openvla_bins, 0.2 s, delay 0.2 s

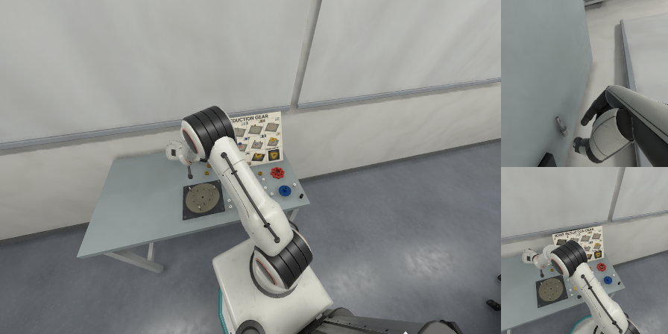R -401 -81 1022, 5 -15 99, -100 -8 4, 15, tips 21 40 177, 22 92 178, 9 62 105, -14 57 94, -30 55 85. Camera 804, 0 -64 -77

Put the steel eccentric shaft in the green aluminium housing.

127 127 128 130 128 128 29 128 128 128 128 128 128 128 128 128 128 128 128 128 128 128
